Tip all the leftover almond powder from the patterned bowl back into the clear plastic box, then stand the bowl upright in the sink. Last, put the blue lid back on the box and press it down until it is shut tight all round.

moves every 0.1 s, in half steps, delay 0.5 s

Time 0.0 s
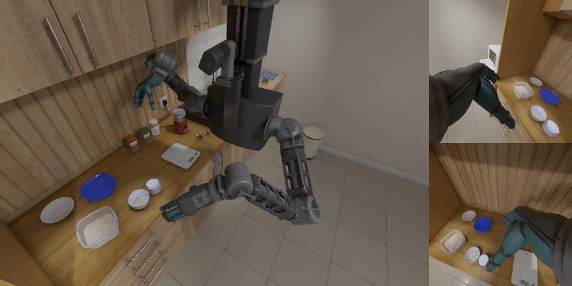C542 R422615443489585449416519550096t515488623i521606624m504606625r487607622e418602533 L472641340449573545570505571096t515512623i521394624m504394625r487393622e582667346

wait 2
L497498497497500503500
L495494491491498505500
L492492486486498508500
L488488481479496512500
L485482478471496514500e509494497
L484476474466496516500e513490496
L485470470459496520500e513494499
L484464471451496522500e513496499
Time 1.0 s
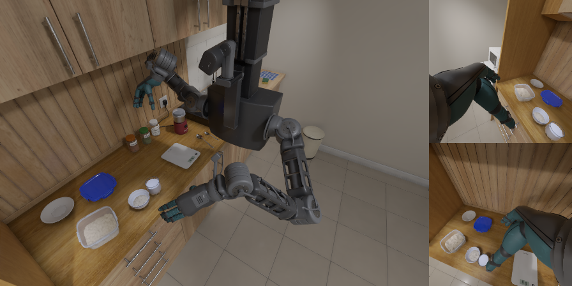C542 R422615443489585449416519550096t515488623i521606624m504606625r487607622e418602533 L471640339447574542569510572096t515512623i521394624m504394625r487393622e582667346

L485458473444496523500e511494497
L488448476437496524500e514494497
L492440483429498524500e513494499
L495434491419498522500e514490497
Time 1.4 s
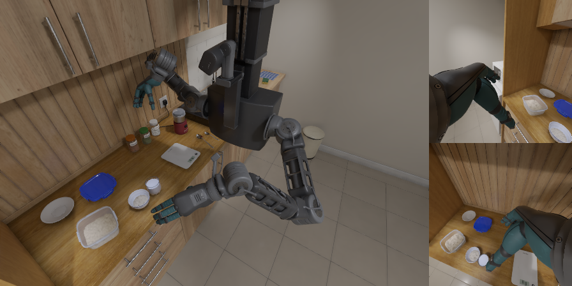C542 R422615443489585449416519550096t515488623i521606624m504606625r487607622e418602533 L468636333438575523565533568096t515512623i521394624m504394625r487393622e584666346

L499430501412498521500e517488498
L501428516406500521500e517488498
L504430533402500519500e517488498
L507440551396502516500e517488498
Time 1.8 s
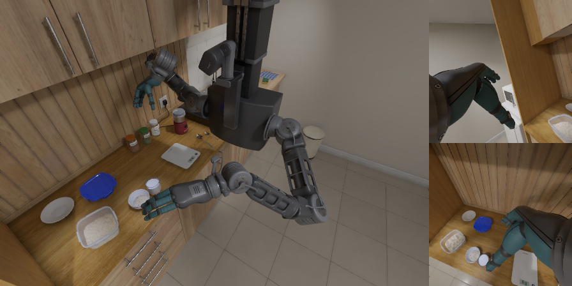C542 R422615443489585449416519550096t515488623i521606624m504606625r487607622e418602533 L465625326425566489555570546096t515512623i521394624m504394625r487393622e586665345

L508452569391504513500e520486498
L510470585388506513500e518486499
L509490596387508512500e521484499
L511514601385510508500e521484499
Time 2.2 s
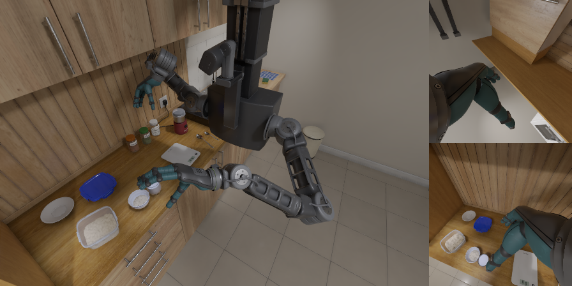C542 R422615443489585449416519550096t515488623i521606624m504606625r487607622e418602533 L464609326418533453543590489096t515512623i521394624m504394625r487393622e590662345

L512536599384510506500
L512560588383510502500
L514576572385512499500e518478499
L514590553388514496500
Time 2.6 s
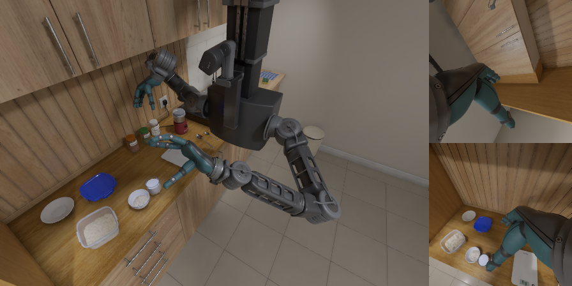C542 R422615443489585449416519550096t515488623i521606624m504606625r487607622e418602533 L466598342416482449534555423096t515512623i521394624m504394625r487393622e594659344

L518600533394514494500
L521606513398516489500e518476499
L526610495404516484500e514482500
L530608479411516480500e514480500
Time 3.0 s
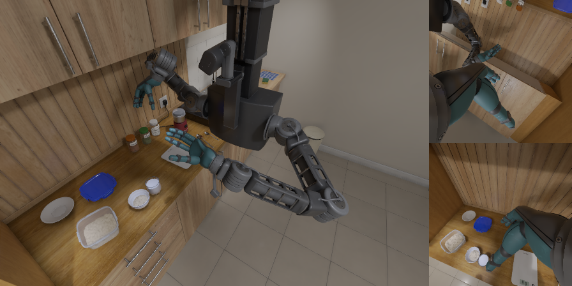C542 R422615443489585449416519550096t515488623i521606624m504606625r487607622e418602533 L468606364414450489527475407096t515512623i521394624m504394625r487393622e599656344

L536602465418516479500e516482502
L539592454425516477500e516484502
L542580449433514476500e513482502
L542570446441512473500e511482500
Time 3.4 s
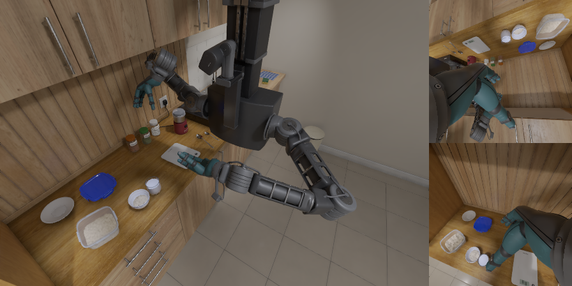C542 R422615443489585449416519550096t515488623i521606624m504606625r487607622e418602533 L472629372413466535514414451096t515512623i521394624m504394625r487393622e603651344

L542558446447510473500e506486500
L541546447455508476500e504490502
L538536453465506478500e504492502
L533528460471506481500
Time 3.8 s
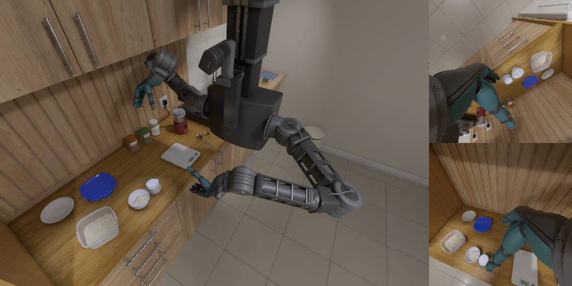C542 R422615443489585449416519550096t515488623i521606624m504606625r487607622e418602533 L481652365417508555495400508096t515512623i521394624m504394625r487393622e606648345

L528520468476504484500
L522514476483502488500
L513508485490502493500
hold
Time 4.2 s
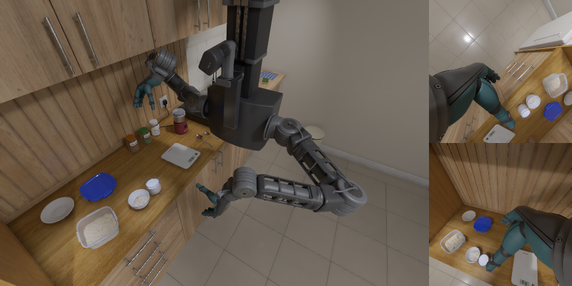C542 R422615443489585449416519550096t515488623i521606624m504606625r487607622e418602533 L491666353426543551479413544096t515512623i521394624m504394625r487393622e609645345

L500500500499500499500
L500500500
hold
hold
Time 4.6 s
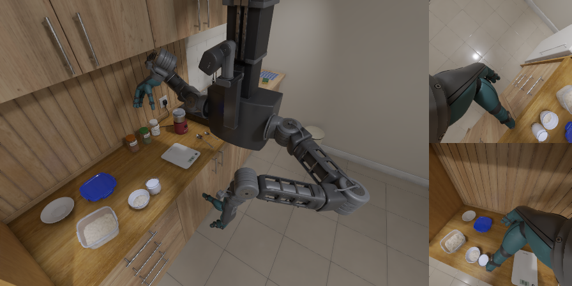C542 R422615443489585449416519550096t515488623i521606624m504606625r487607622e418602533 L497670346433559545472423558096t515512623i521394624m504394625r487393622e610643346

hold
R500504494497500497500
R499508487493500493500
R500514480490498487500
R502520473488498484500e492512500
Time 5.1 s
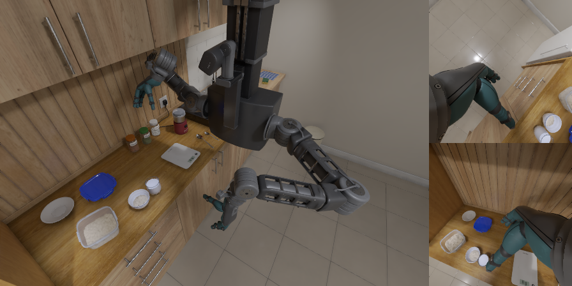C542 R422615443489585449416519550096t515488623i521606624m504606625r487607622e418602533 L497671346434560545471424559096t515512623i521394624m504394625r487393622e610643346

R504526463482498478500e493514498
R505528456478500474500e486522497
R508530451475502468500e482528495
R512532444472502463500e480532494
R515532438470502457500e479536492
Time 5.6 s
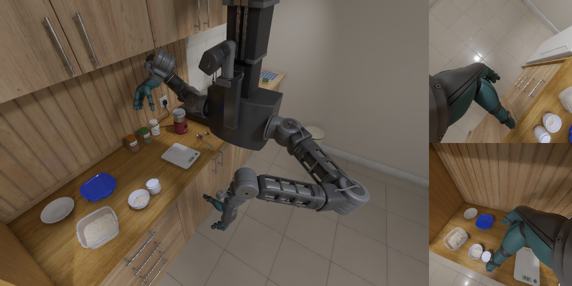C542 R422617440494583445416526548096t515488623i521606624m504606625r487607622e416604532 L497671346434560545471424559096t515512623i521394624m504394625r487393622e610643346

R518532435467506451500e479540490
R521530433467508446500e476546487
R526528428467510440500e475550485
R527522427467514434500e475554485
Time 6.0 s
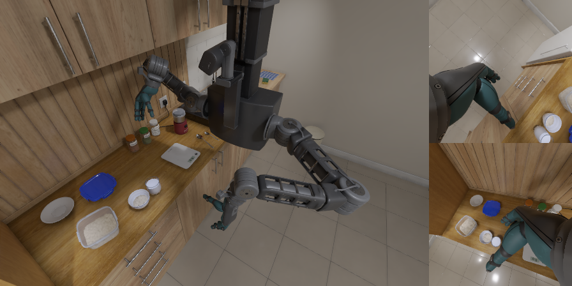C542 R424622431510574433424549543096t515488623i521606624m504606625r487607622e414608532 L497671346434560545471424559096t515512623i521394624m504394625r487393622e610643346

R526518428469516430500e478554483
R523514428470518426500e478558480
R521512430473520423500e481558477
R520510431476522417500e482558476
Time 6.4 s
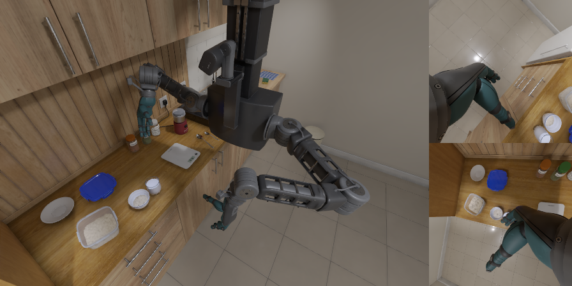C542 R428628416529549418449581530096t515488623i521606624m504606625r487607622e409616530 L497671346434560545471424559096t515512623i521394624m504394625r487393622e610643346

R511512434479524415500e484558474
R506514436482524415500e486556474
R503518442485524412500e491556473
R498522446489524411500e492556472
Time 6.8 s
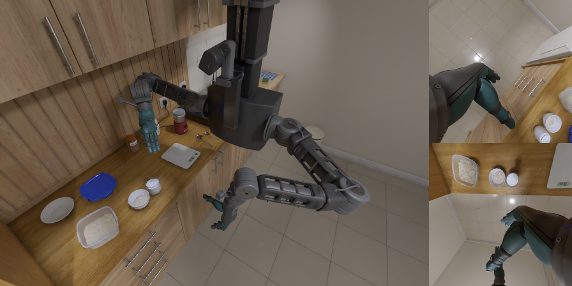C542 R434631400535510407501599511096t515488623i521606624m504606625r487607622e404627526 L497671346434560545471424559096t515512623i521394624m504394625r487393622e610643346

R494532450493522412500e495556469
R492540455495522416500e498556466
R492548460497524419500
R494554465500522422500
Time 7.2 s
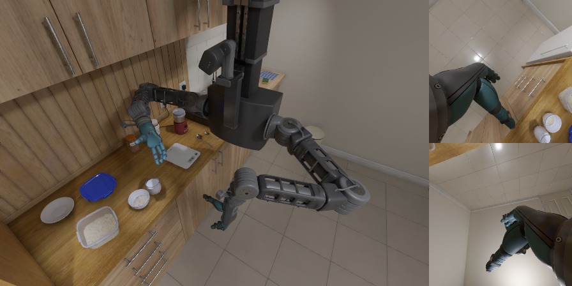C542 R436633385514479403560580492096t515488623i521606624m504606625r487607622e401640520 L497671346434560545471424559096t515512623i521394624m504394625r487393622e610643346

R496560470503522425500e505548468
R499566476503522431500e503538472
R502566482503520436500e505536470
R506568486504520441500e508540473
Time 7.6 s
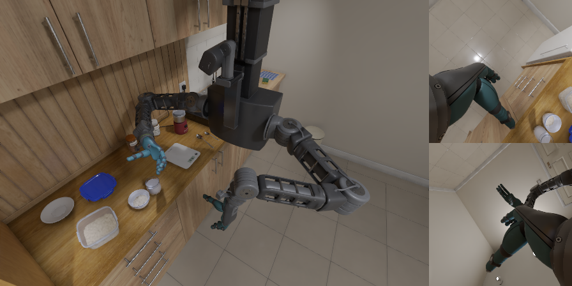C542 R434639374481475405593526474096t515488623i521606624m504606625r487607622e400652513 L497671346434560545471424559096t515512623i521394624m504394625r487393622e610643346

R509566492505520445500e508534473
R511566495505518451500e508528476 L500500500
R513560499505516459500e509526478
R513554502505514465500e509522480
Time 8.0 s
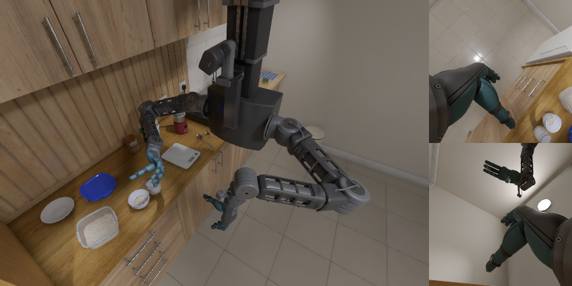C542 R432653368456495410587474459096t515488623i521606624m504606625r487607622e401663506 L497671346434560545471424559096t515512623i521394624m504394625r487393622e610643346

R514550503505512470500e506520483
R511540503505510476500e506516486
R511532503503508480500e506514489
R508524503503506486500e504508490
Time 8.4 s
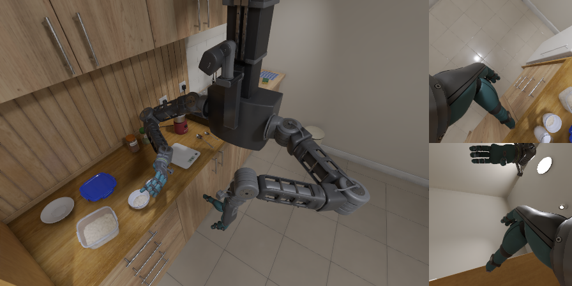C542 R434669366447519418562443446096t515488623i521606624m504606625r487607622e403671500 L497671346434560545471424559096t515512623i521394624m504394625r487393622e610643346

R506516503503504492500e503506494
Re502502496
hold
R500500500500500500500
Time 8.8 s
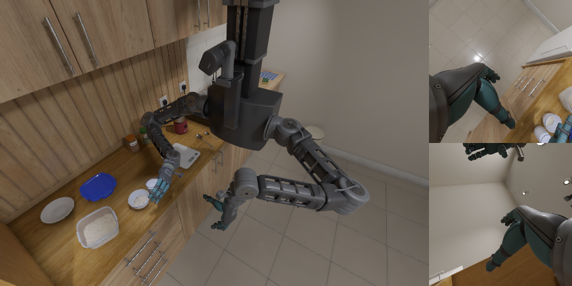C542 R436680366446535424542433439096t515488623i521606624m504606625r487607622e405675496 L497671346434560545471424559096t515512623i521394624m504394625r487393622e610643346

R500500500
hold
R500496500 L500496500
R500484500e500484500 L500484500e500486500
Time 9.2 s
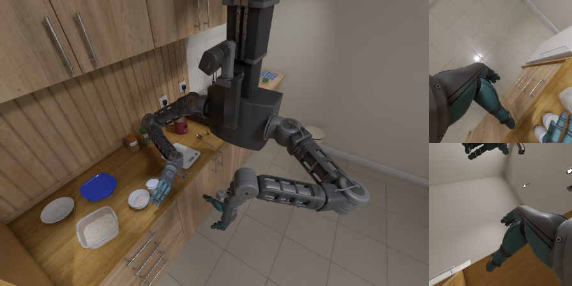C542 R438684367446540426535431437096t515488623i521606624m504606625r487607622e405677495 L497671346434560545471424559096t515512623i521394624m504394625r487393622e610643346

R500468500e500468500 L500468500e500470500
R500454500e500458500 L500456500e500460500
R500450500e499456499 L500450500e499458499
R500454500e499458499 L500454500e499458499
R500462500e501462499 L500462500e500462500
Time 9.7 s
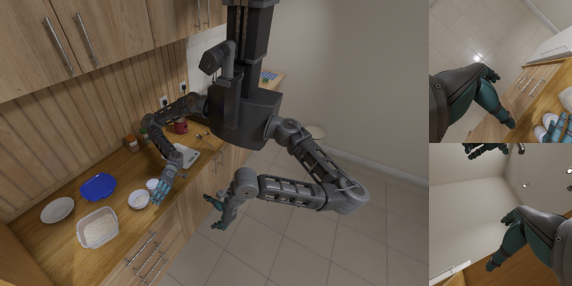C542 R438684367446540426535431437096t515488623i521606624m504606625r487607622e405677495 L497670346434560545471424559096t515512623i521394624m504394625r487393622e610643346

R500464500e501462499 L500464500e500462500
R500462500e500462500 L500462500e500460500
R499462499e500462500 L500462500e500462500
R500468500e503464500 L500468500e501464501
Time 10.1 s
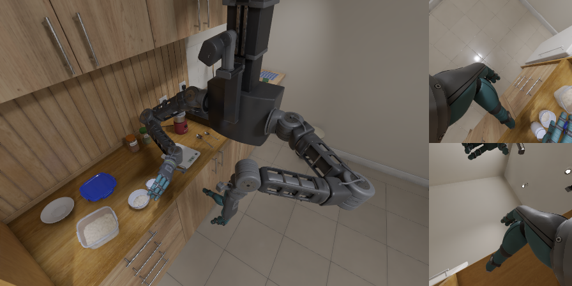C542 R438673367446540426535431437096t515488623i521606624m504606625r487607622e405668495 L497660346434560545471424559096t515512623i521394624m504394625r487393622e610635345

R500480500e503472500 L500480500e501472501
Re503488500 L500494500e501488501
hold
hold
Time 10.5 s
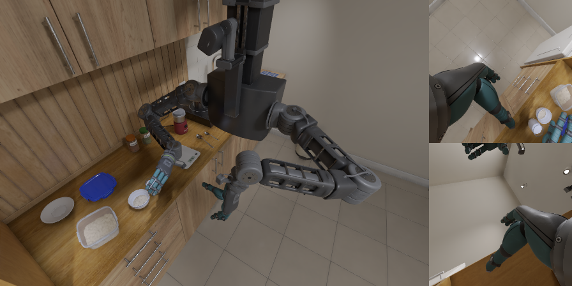C542 R438665367446540426535431437096t515488623i521606624m504606625r487607622e405660495 L497652346434560545471424559096t515512623i521394624m504394625r487393622e610626345

hold
hold
Rt500499500i500502500 L500500500
Rt500493497i500508496m500504498r500502499
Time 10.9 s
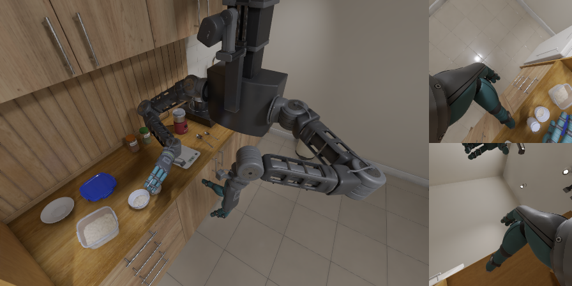C542 R438662367446540426535431437096t515488623i521606624m504606625r487607622e405654495 L497648346434560545471424559096t515512623i521394624m504394625r487393622e610621346

Rt500485492i500512493m500513492r500509495
Rt501480487i500520487m500516489r500517490
Rt500482486i500519485m500516488r500518487
Ri500513489m500511491r500511491
Ri500506493m500508493r500507493
Rr500505495
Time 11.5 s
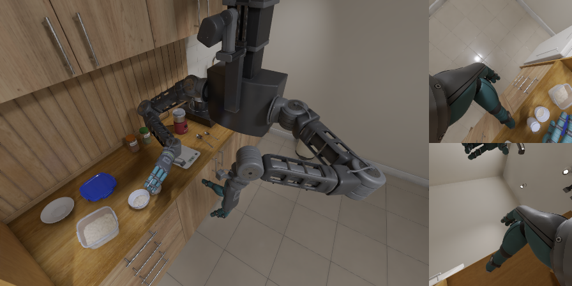C542 R438662367446540426535431437096t515486623i521607624m504607625r487607621e405654495 L497648346434560545471424559096t515512623i521394624m504394625r487393622e610621346

hold
R500498500499502499500
R497494497497504497500
R495484491495508491500
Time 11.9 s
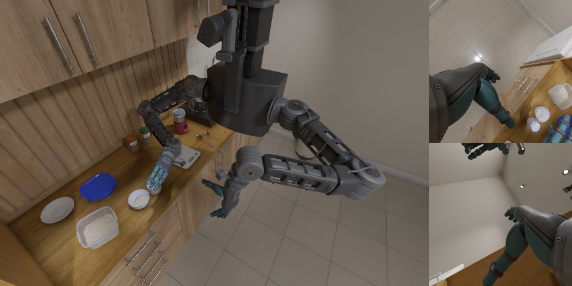C542 R438662367446540426535431437096t515465608i521627610m504626612r487626609e405654495 L497648346434560545471424559096t515512623i521394624m504394625r487393622e610621346

R489472486490512484500e514526483
R485464484486518477500e523538478
R475460485482524470500e532548475
R463456488481530463500e540556473
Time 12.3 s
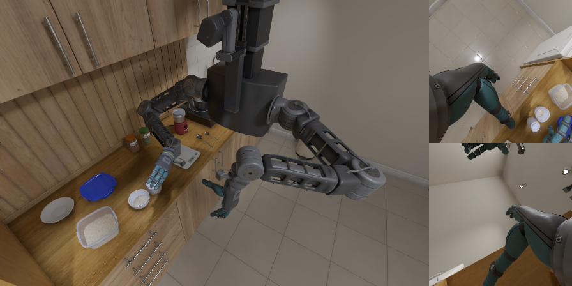C542 R438662367446540426535430437096t515463606i521629607m504630608r487630604e406655495 L497648346434560545471424559096t515512623i521394624m504394625r487393622e610621346

R451462495481534457500e550560471
R439474506481540452500e560564470
R427490520483544444500e570566472
R423510532486548439500e580564473
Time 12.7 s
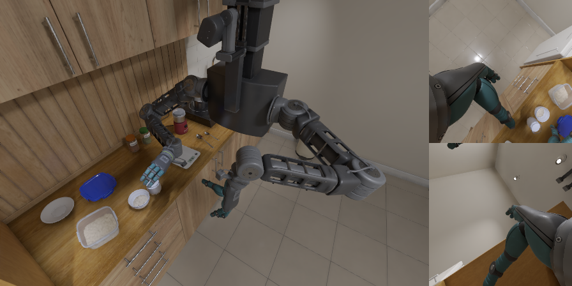C542 R435656365444541428521423439096t515463606i521629607m504630608r487631604e408660491 L497648346434560545471424559096t515512623i521394624m504394625r487393622e610621346

R421532545490550438500e585560476
R425554558491552436500e590554481
R434574569496552435500e592548484
R448588575500550436500e592540486
